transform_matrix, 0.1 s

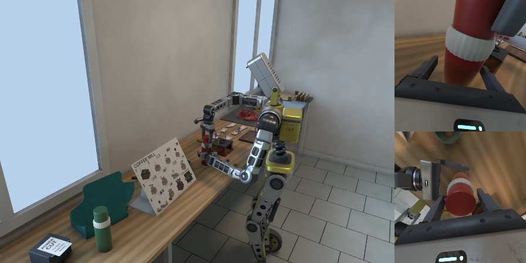R 461 -2 185, 4 3 -100, 77 -64 1, 76. L 463 -5 86, 43 -88 -21, -90 -45 1, 100. Base. Camera -76 1794 1010, 30 -88 -38, -95 -32 1
right matrix: 0.635 0.772 0.037 0.461 0.771 -0.636 0.035 -0.002 0.050 0.007 -0.999 0.185; gripper: 0.076
left matrix: 0.097 -0.895 0.435 0.463 -0.182 -0.446 -0.877 -0.005 0.978 0.005 -0.206 0.086; gripper: 0.100
base: 0.000 0.000 0.000

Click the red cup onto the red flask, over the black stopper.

right matrix: 0.635 0.771 0.038 0.459 0.771 -0.636 0.036 -0.003 0.052 0.007 -0.999 0.186
left matrix: 0.095 -0.895 0.435 0.462 -0.183 -0.445 -0.876 -0.004 0.978 0.004 -0.207 0.086
